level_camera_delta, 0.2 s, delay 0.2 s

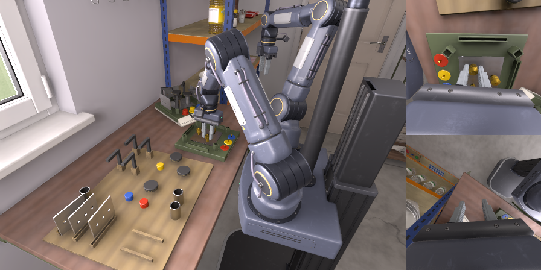R 302 368 1161, 0 100 0, 29 0 -96, 40. L 31 564 872, 0 100 0, -88 0 47, 21. Base. Camera 1482, 1 54 84, 100 -2 0

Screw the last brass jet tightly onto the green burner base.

R500500500 L499501500500605501494 B500500500
